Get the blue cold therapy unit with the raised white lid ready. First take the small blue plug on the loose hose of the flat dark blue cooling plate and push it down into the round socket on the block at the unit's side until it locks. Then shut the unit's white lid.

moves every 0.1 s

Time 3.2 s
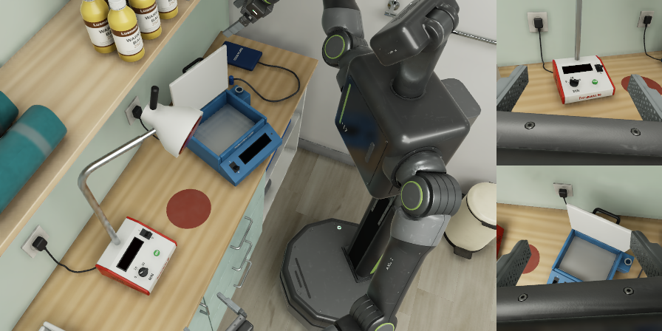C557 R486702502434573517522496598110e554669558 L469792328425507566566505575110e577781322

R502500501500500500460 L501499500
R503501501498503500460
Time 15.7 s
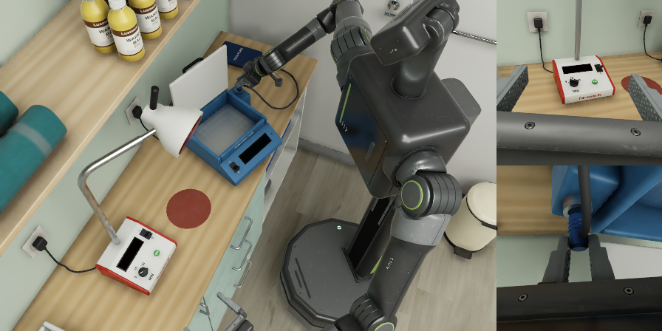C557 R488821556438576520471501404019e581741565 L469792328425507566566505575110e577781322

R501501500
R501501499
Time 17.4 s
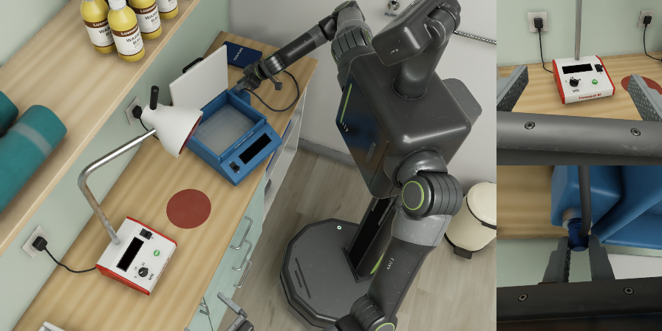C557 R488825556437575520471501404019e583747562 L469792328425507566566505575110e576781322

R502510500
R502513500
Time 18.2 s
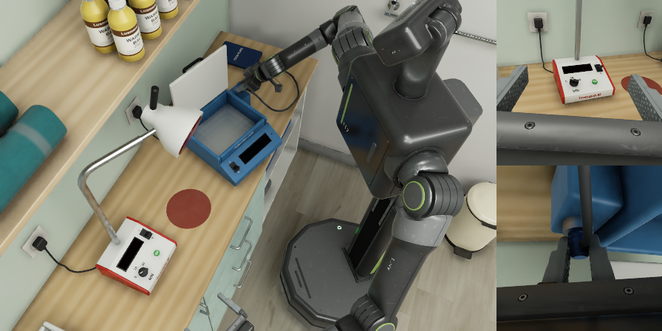C557 R488828556437575520471501404019e584750560 L469792328425507566566505575110e576781322

R501492499
R501489499
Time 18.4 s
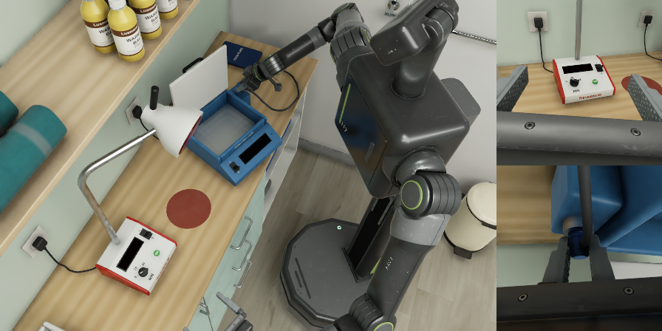C557 R488827556439577519470500404019e583748561 L468792328425507566566505575110e576781322

R501487499 L504499498
hold
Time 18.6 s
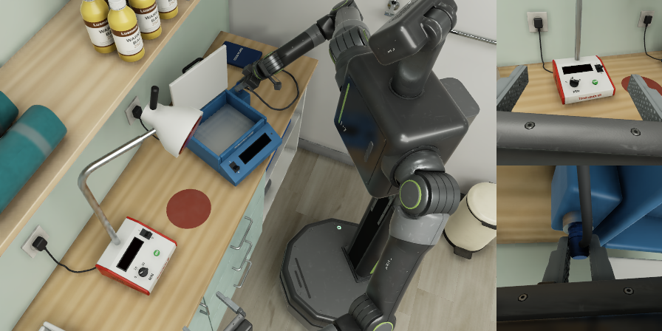C557 R487826556439577519471500404019e582746562 L468792329425507566566505575110e577781321

hold
hold
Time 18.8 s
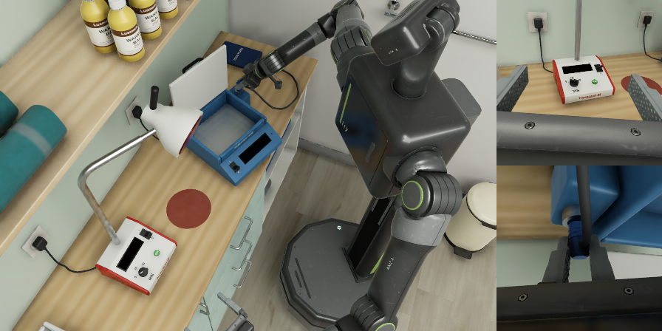C557 R488824556438576519471501404019e582745563 L469791328425507566566505575110e577781321

L500500501
hold
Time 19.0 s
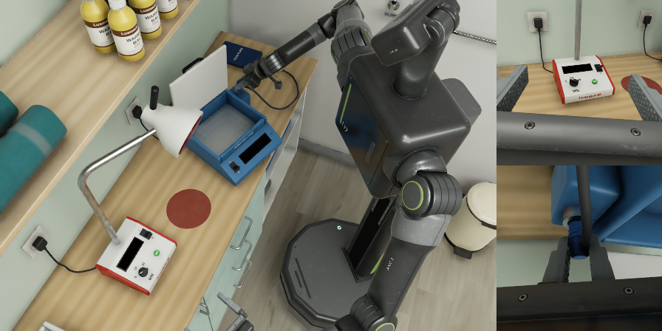C557 R488824556438576519471501404019e582745563 L469792328425507566566505575110e577781322

hold
R503499500
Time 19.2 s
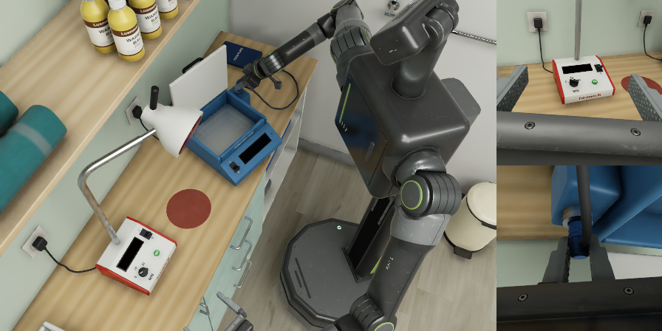C557 R488825556438576519471500404019e582745563 L469792328425507566566505575110e577781322

hold
hold
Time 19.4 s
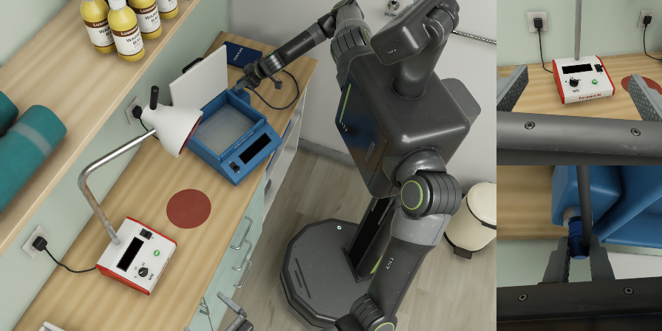C557 R488824556438576519471500404019e583745563 L469792328425507566566505575110e577781322

hold
hold
R501499500500500501500
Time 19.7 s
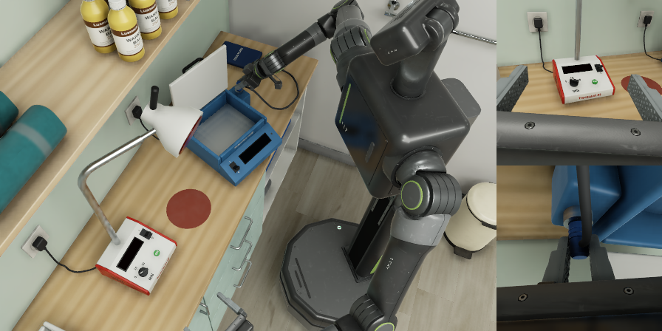C557 R488825556438576519471500404019e582745563 L469792328425507566566505575110e577781322

R501500500
R502501499500501501500
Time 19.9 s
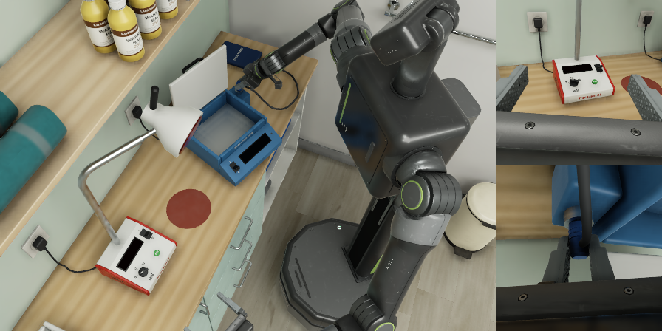C557 R488825556437575519471500404019e583745562 L469792328425507566566505575110e577781322

R501502499
R501503499
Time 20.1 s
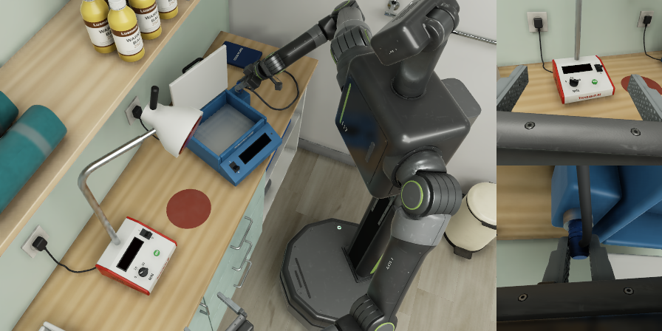C557 R488825556437575520470500405019e583747562 L469792328425507566566505575110e577781322

R501504500
R502504500
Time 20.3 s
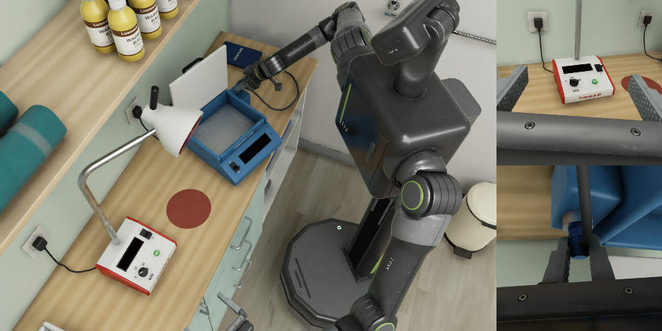C557 R488826556436575520470500404019e584748561 L469792328425507566566505575110e577781322

R502504500
R502505500
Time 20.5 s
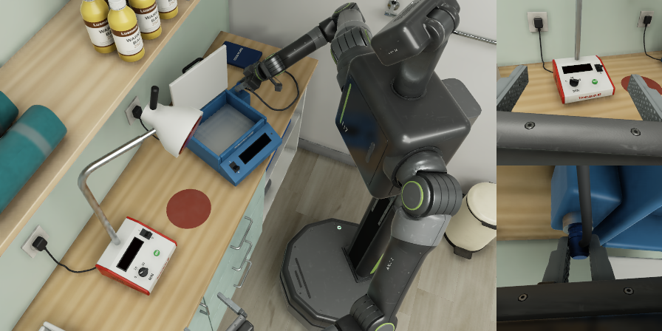C557 R488826556436574520471500404019e584748561 L469792328425507566566505575110e577781322

hold
R502504500
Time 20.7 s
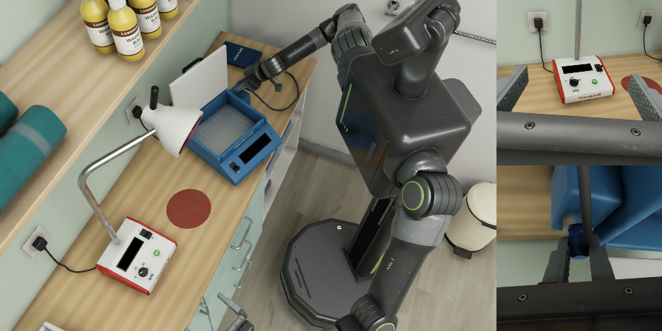C557 R488826556436574520471501404019e584749561 L469792328425507566566505575110e577781322

L500499501
hold
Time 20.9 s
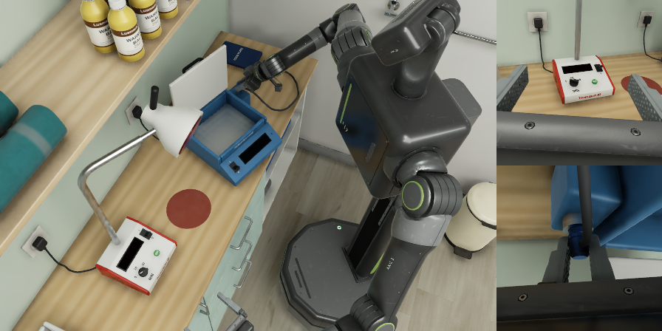C557 R488827556436574520471501404019e584749561 L469792328425507566566505575110e577781322

hold
R502505500
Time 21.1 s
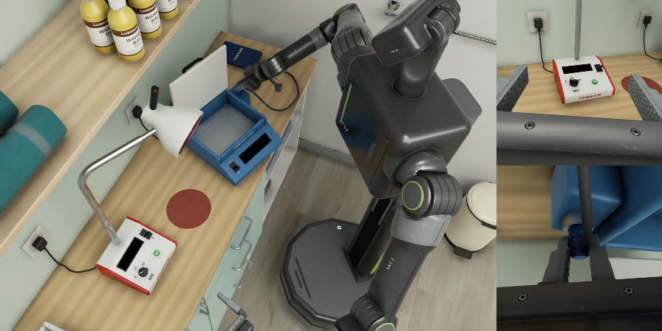C557 R488827556436574520471501404019e584749561 L469792328425507566566505575110e577781322

R502507500
R502507500
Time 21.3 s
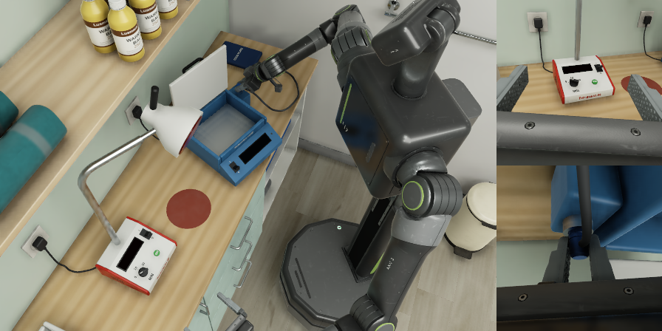C557 R488827556436574520471501404019e584750560 L469792328425507566566505575110e577781322

R502507500
R502507500
